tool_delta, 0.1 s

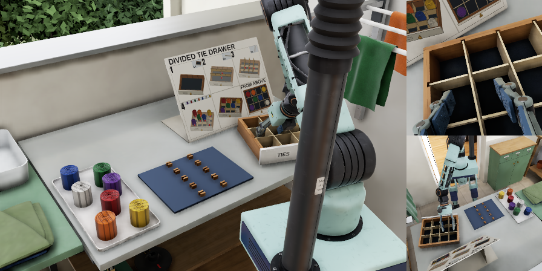R 239 764 1314, -18 78 59, 96 0 28, 68. Base. Camera 816, 1 51 86, 100 -1 0

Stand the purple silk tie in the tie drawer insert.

R505500494 B500500500
